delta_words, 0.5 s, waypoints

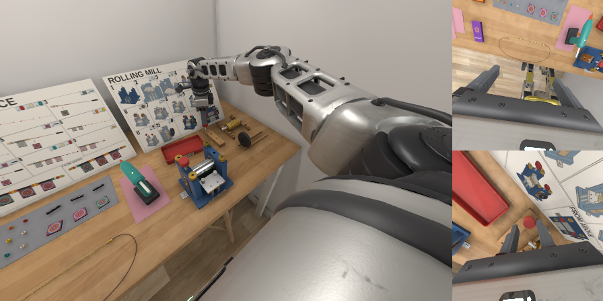R -98 386 567, -1 100 0, -13 -1 99, 36. L -353 114 18, 0 100 0, 76 0 64, 110. Base. Head -40 46. Camera 465, 0 72 69, 100 0 0

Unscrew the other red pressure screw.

R left 5 up 51 near 92 cw 43 B500500500
